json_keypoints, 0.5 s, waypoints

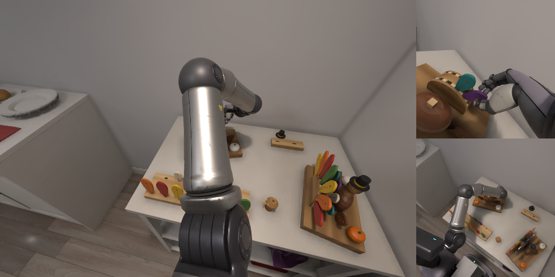R 120 -673 981, 32 4 -95, 33 -94 7, 18, tips 12 24 105, 20 54 105, 5 54 105, -9 34 54. Base. Head -78 45. Camera 67 -83 1455, 15 -69 -71, -98 -21 0
{"arm": {"points": [81.7, -677.7, 1094.6, 114.1, -655.2, 979.7, 126.5, -691.0, 982.5], "thumb": [12.2, 23.8, 104.7], "index": [19.6, 54.2, 105.2], "middle": [5.2, 54.4, 105.1], "ring": [-8.6, 33.7, 53.7]}, "base": [0.0, 0.0, 0.000], "head": [-1.357, 0.785]}

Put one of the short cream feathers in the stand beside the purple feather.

{"arm": {"points": [75.2, -672.8, 1124.9, 104.5, -648.0, 1009.6, 119.6, -682.9, 1012.2], "thumb": [12.3, 23.5, 104.7], "index": [19.5, 54.9, 105.1], "middle": [5.2, 54.1, 105.1], "ring": [-8.7, 33.5, 55.2]}, "base": [0.2, 0.0, 0.001]}
